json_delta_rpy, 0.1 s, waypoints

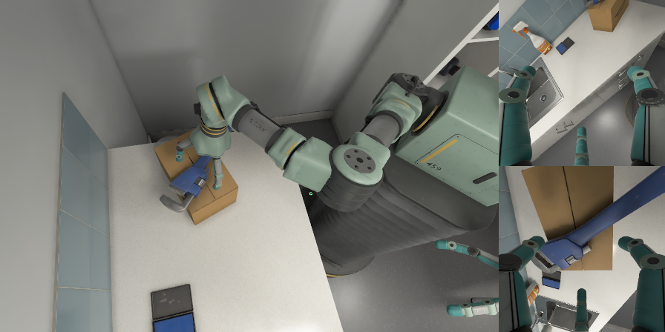R 417 -549 215, 17 -4 -98, -44 89 -11, 122, tips 0 -70 147, 59 34 147, -60 35 147. L 404 37 337, 38 -66 -65, -87 -49 0, 142, tips 0 82 147, 71 -41 147, -71 -41 147. Camera 664 -339 909, -40 -15 -91, -53 84 10

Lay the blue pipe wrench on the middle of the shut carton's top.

{"right": {"position": {"x": -39.9, "y": 36.2, "z": 48.0}, "rotation": {"roll": -9.9, "pitch": -6.4, "yaw": -0.3}, "grip": 0.87, "thumb": {"thumb_x": 0.0, "thumb_y": -0.1, "thumb_z": -0.1}, "index": {"index_x": 0.9, "index_y": 0.7, "index_z": -0.2}, "middle": {"middle_x": -0.4, "middle_y": 0.0, "middle_z": -0.6}}, "left": {"position": {"x": -1.1, "y": 1.6, "z": 0.0}, "rotation": {"roll": -0.1, "pitch": -0.1, "yaw": 0.0}}}
